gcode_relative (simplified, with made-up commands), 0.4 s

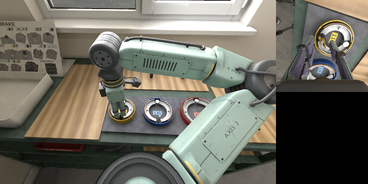R 498 89 98, 0 0 -100, 96 27 0, 35. Base. Camera 235 3 492, 67 3 -74, 4 -100 0

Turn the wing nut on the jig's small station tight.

G91 G1 X1.5 Y-0.1 Z-19.7
